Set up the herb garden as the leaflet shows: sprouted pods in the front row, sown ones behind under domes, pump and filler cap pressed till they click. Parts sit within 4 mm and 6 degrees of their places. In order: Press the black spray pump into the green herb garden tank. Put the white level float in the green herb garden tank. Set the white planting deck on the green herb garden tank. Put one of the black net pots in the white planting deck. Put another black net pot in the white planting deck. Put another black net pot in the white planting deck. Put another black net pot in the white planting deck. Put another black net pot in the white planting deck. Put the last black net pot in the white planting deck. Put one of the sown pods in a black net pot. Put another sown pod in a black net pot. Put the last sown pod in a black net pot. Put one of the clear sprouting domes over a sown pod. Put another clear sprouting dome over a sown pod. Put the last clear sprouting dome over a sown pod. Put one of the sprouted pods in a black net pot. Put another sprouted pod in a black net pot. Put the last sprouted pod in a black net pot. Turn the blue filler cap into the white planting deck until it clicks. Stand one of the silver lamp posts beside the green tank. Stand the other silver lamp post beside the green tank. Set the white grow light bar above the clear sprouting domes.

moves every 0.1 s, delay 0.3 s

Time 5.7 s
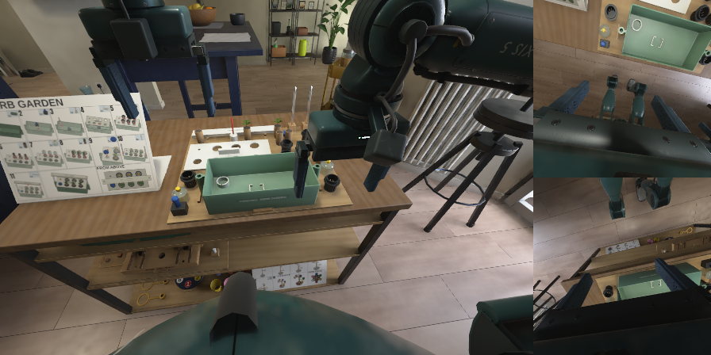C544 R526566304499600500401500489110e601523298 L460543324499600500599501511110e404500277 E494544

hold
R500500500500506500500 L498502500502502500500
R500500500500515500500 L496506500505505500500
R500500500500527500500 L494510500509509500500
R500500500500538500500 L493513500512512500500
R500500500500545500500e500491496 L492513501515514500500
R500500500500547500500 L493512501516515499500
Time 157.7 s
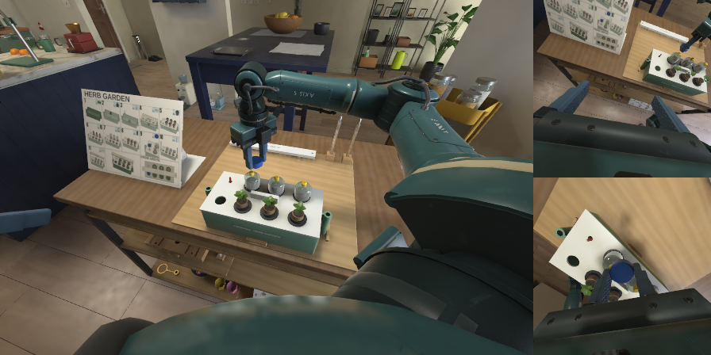C543 R486592353500600501578500562038e557546341 L411561289512571569599500483110e375529182 E465544

R477545483500511501500
R491546493499507501500
R498531498500503501500
R500517500500501500500
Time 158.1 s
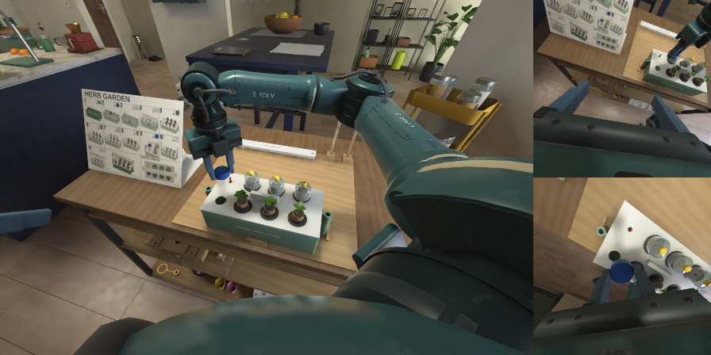C543 R468596340501600500589499545038e542549342 L411561289512571570599500483110e375529183 E465544

R501509500
hold
hold
hold
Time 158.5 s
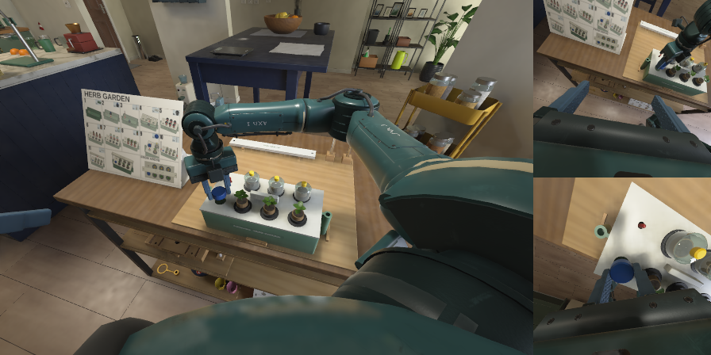C543 R466608338500600500591500540038e541553341 L411561289512571570599500483110e375529182 E465544

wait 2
R499504500500500501500
R499508500501500501500
R499511500501500501500
R500511499
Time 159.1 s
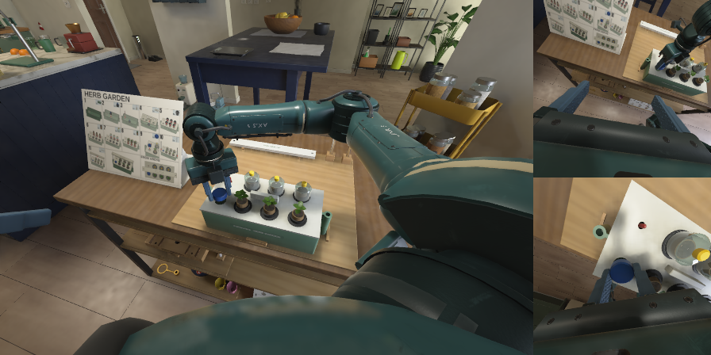C543 R466608338500600500591500541038e542553341 L411561289512571570599500483110e375529182 E465544

R500507499
hold
hold
hold
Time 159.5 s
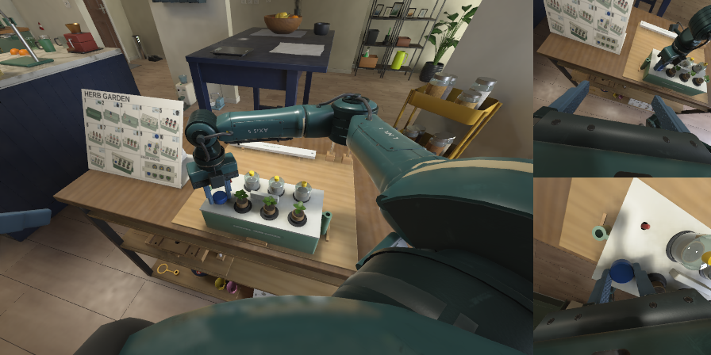C543 R466612338499600501591501541038e542555341 L411561289512571570599500483110e375529182 E465544

hold
R500502500
R500504501
R500506500
R500507500
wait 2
R500503500
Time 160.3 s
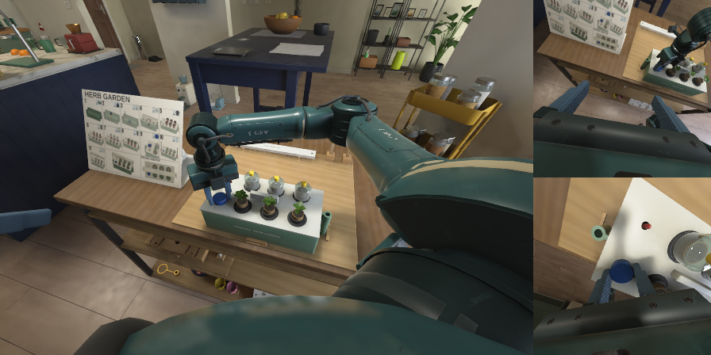C543 R466613339499600501591501541038e542556341 L411561289512571570599500483110e375529183 E465544

R500500500500501500512
R500499500
R500499500500500500500
hold
R500498500
R500490500
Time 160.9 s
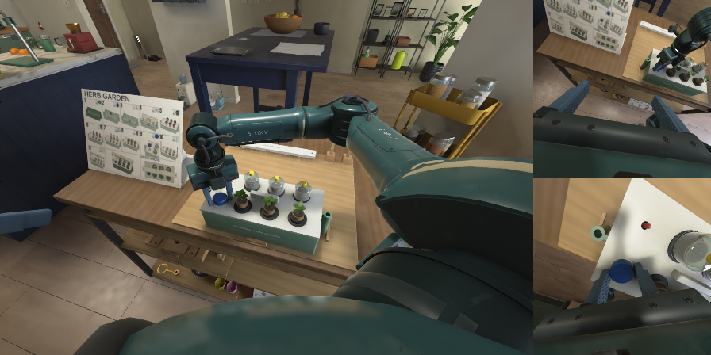C543 R466613338499600501592501540050e542555341 L411561289512571569599500483110e375529182 E465544

R502478502
R510463507
R522455513501500500478
R537461522
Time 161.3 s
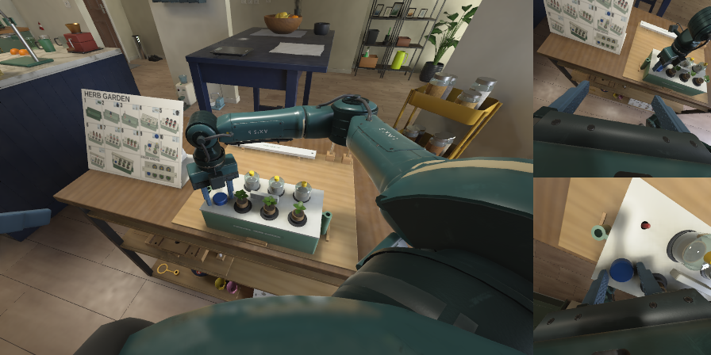C543 R466610338499600501591501540050e542554341 L411561289512571570599500483110e375529182 E465544

R548474529502500501500e546484495
R554486533
R555492534502500501500
R555496534502500500500
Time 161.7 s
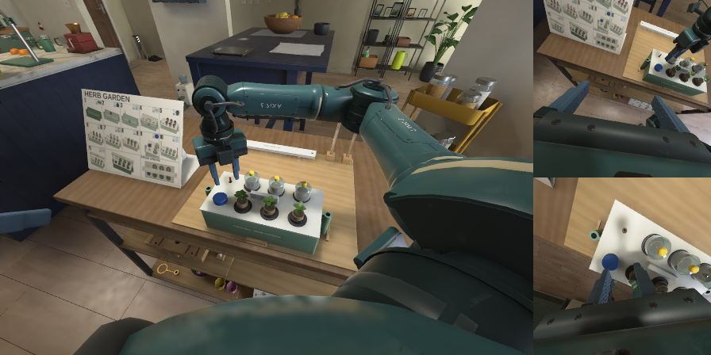C543 R477594345498600502591501540032e556546341 L411561289512571570599500483110e375529182 E465544

R556496535502500500500
R556495535502500500500
R556495534503500501500
R556495535503500501500
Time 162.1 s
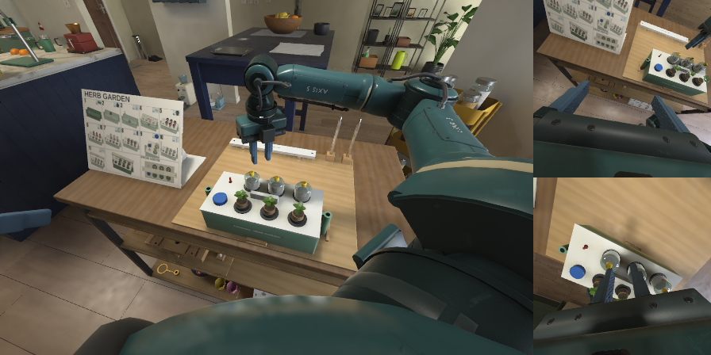C543 R497591358497600505591501540028e572545336 L411561289512571570599500483110e375529182 E465544

R555495534503500501500
R555495535
R556495535503501500500
R556495535503500500500
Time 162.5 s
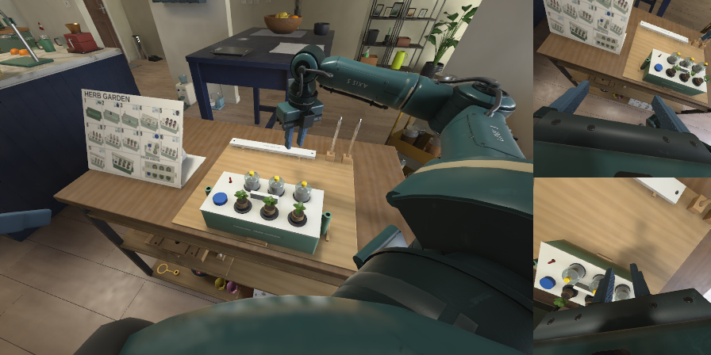C543 R524588374495600509591501541028e589545326 L411561289512571570599500483110e375529182 E465544

R557494535503500501500
R556494535502500501500
R556494535502500500500
R554495535502500500500e493496506
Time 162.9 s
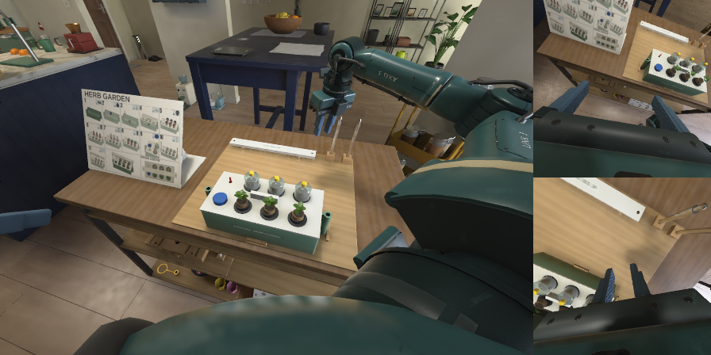C543 R547586388494599512591500541028e595545322 L411561289512571570599500483110e375529182 E465544

R551494533502500500500e489494510 Le501497500
R539496525502500500500
R524497516
R512498509
